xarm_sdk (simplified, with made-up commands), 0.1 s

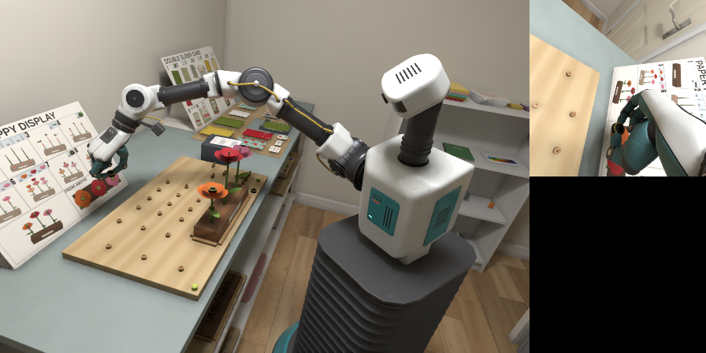R 658 -475 145, -1 -22 -97, 93 35 -9, 7, tips 17 32 106, 18 62 107, 6 44 66, -10 42 59, -22 41 54. Base. Camera 765 369 618, -52 -70 -49, -84 54 11
arm.set_servo_cartesian([657.8, -474.6, 144.6, -174.7, 11.9, 111.9])
arm.set_gripper_position(58)
arm.move_thumb(17.4, 31.5, 105.8)
arm.move_index(17.9, 62.4, 107.2)
arm.move_middle(6.4, 43.7, 66.4)
arm.move_ring(-10.3, 41.6, 59.3)
arm.move_little(-21.7, 40.6, 53.9)
base.move(0.0, 0.0, 0.0)

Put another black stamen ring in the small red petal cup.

arm.set_servo_cartesian([658.4, -474.4, 144.3, -174.6, 11.9, 111.9])
arm.set_gripper_position(38)
arm.move_thumb(17.3, 32.4, 105.0)
arm.move_index(17.9, 59.8, 106.2)
arm.move_middle(6.4, 43.7, 66.9)
arm.move_ring(-10.5, 41.8, 59.0)
arm.move_little(-21.1, 40.2, 54.2)
base.move(5.3, 12.4, -1.3)
